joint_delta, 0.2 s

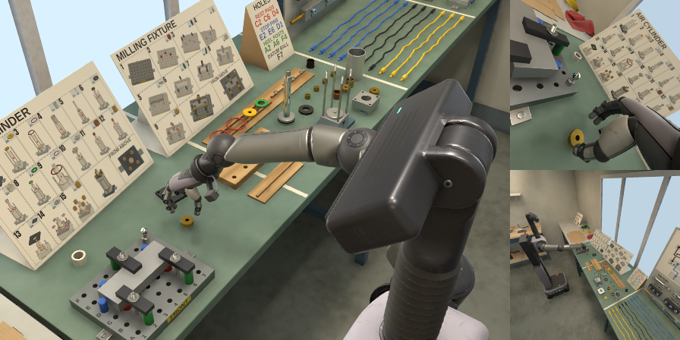R joints 102 46 58 68 -69 -35 -6, 644 -238 899, 0 1 -100, 93 36 0, 43, tips 13 9 105, 20 65 105, 5 65 105, -8 34 55. Torso joints 753. Base. Camera -36 445 1819, 44 -62 -65, -82 -57 -1

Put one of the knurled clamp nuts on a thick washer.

R480505514482520500450498t500503500i500501500m500501500 B500500500
